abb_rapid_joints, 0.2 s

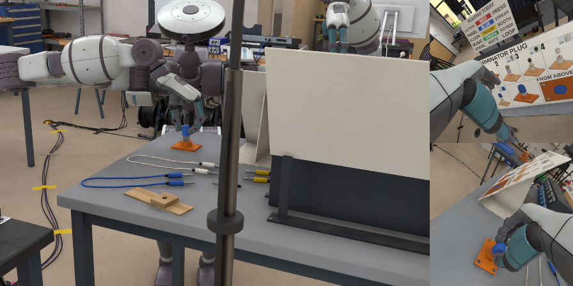R joints 140 47 -79 128 -82 64 -165, 567 7 70, -1 1 -100, 34 94 1, 24, tips 21 35 153, 34 79 155, 9 81 154. L joints 146 85 -48 120 98 -108 36, 500 448 288, 1 0 -100, -100 0 -1, 119, tips 22 14 152, 30 -130 154, 6 -130 154. Torso joints 194. Base. Camera 2045 73 515, -95 2 -32, 1 100 3
T_ROB_R: MoveAbsJ [140.3,47.0,-78.5,128.4,-81.6,63.8,-165.2], vmax, fine, tool0;
T_ROB_R: g_MoveTo 24.3;
T_ROB_R: Set_thumb [21.4,35.2,153.3];
T_ROB_R: Set_index [33.8,79.1,154.9];
T_ROB_R: Set_middle [9.3,80.7,154.4];
T_ROB_L: MoveAbsJ [145.6,85.0,-48.0,120.2,98.4,-107.7,35.8], vmax, fine, tool0;
T_ROB_L: g_MoveTo 119.0;
T_ROB_L: Set_thumb [21.5,13.6,151.9];
T_ROB_L: Set_index [29.9,-129.6,153.6];
T_ROB_L: Set_middle [5.8,-130.1,154.5];
Set_torso [193.5];
Set_base [0.0,0.0,0.0];

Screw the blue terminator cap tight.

T_ROB_R: MoveAbsJ [141.0,47.0,-78.9,128.5,-81.2,63.6,-165.1], vmax, fine, tool0;
T_ROB_R: g_MoveTo 16.3;
T_ROB_R: Set_thumb [21.4,39.2,153.3];
T_ROB_R: Set_index [33.8,73.1,154.9];
T_ROB_R: Set_middle [9.3,75.7,154.4];
T_ROB_L: MoveAbsJ [145.8,84.7,-47.9,120.0,98.4,-108.1,35.8], vmax, fine, tool0;
Set_torso [191.7];
